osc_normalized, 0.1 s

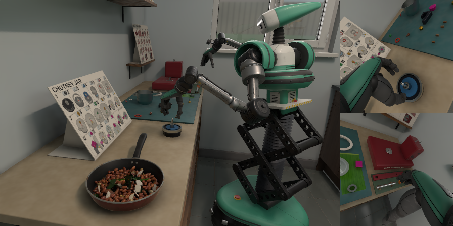R 591 3 1036, 0 0 -100, 100 0 0, 96, tips 15 -12 123, 21 106 124, 4 106 125, -13 107 122, -28 104 102. L 131 635 900, 1 -2 -100, -96 -28 0, 57, tips 15 -11 124, 24 -83 125, 6 -82 125, -10 -40 66, -21 -39 59. Base. Camera -697 1223 1244, 78 -54 -32, -56 -83 3

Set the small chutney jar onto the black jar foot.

[0.000, 0.000, 0.000, 0.000, 0.000, 0.000, -1.00, 0.000, 0.000, 0.000, 0.000, 0.000, 0.000, 0.000, 0.000, 0.000, 0.000, 0.000, 0.000, 0.000, 0.000, 0.000, 0.000, 0.003, 0.003, 0.000, 0.000, 0.000, -0.18, 0.000, 0.000, 0.000, 0.000, 0.000, 0.000, 0.000, 0.000, 0.000, 0.000, 0.000, 0.000, 0.000, 0.000, 0.000, 0.000, 0.000, 0.000]
